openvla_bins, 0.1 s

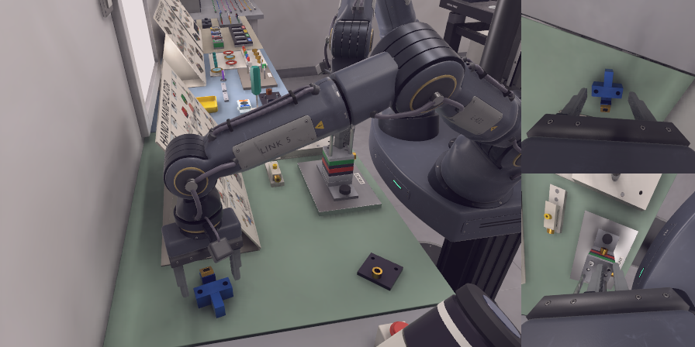R 186 -74 862, 5 82 57, 83 -35 43, 17. L -83 175 630, 4 83 56, -93 24 -28, 76. Base. Camera 1323, -4 -83 -56

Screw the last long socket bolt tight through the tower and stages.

128 128 128 126 93 104 39 128 128 128 128 128 128 177 128 128 128
